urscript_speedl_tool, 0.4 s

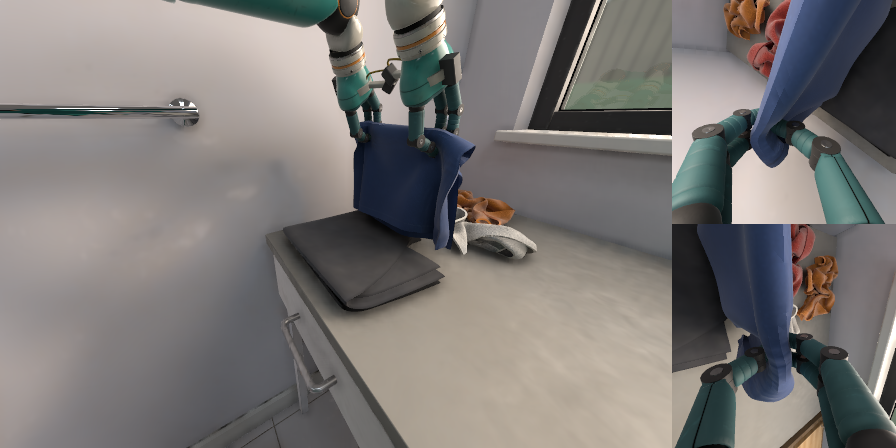R 177 42 408, 46 82 35, 70 -57 42, 3, tips 0 -17 145, 12 3 146, -12 3 147. L 68 47 543, 30 83 47, -49 56 -67, 0, tips 0 -6 142, 12 -23 145, -12 -23 146. Base. Head 20 26. Camera 1069, 0 44 90, 100 0 0

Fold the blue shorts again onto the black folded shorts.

speedl(in_tool([0.002, -0.088, 0.025, 0.00, -0.03, 0.00]), a=5) # right
rq_move(255) # right
set_thumb([0.000, 0.000, 0.000]) # right
set_index([0.000, 0.000, 0.000]) # right
set_middle([0.000, 0.000, 0.000]) # right
speedl(in_tool([-0.023, 0.087, 0.025, -0.01, -0.01, 0.15]), a=5) # left
rq_move(255) # left
set_thumb([0.000, 0.000, 0.000]) # left
set_index([0.000, 0.000, 0.000]) # left
set_middle([0.000, 0.000, 0.000]) # left
set_base([0.000, 0.000, 0.000])
set_head([0.00, 0.00])
